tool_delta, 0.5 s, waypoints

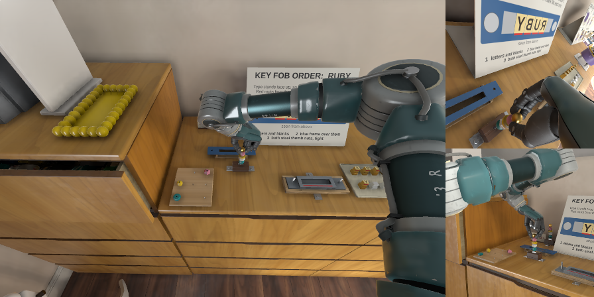R 66 439 421, 0 100 0, 89 0 46, 9, tips 15 35 124, 25 59 126, 6 58 125, -10 41 58, -21 40 52. Base. Head 0 46. Camera 546, 0 72 70, 100 0 0

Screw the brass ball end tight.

R501498500500500631491t501510497i498494498m500496498r500501499l500502498 B500500500 E499501
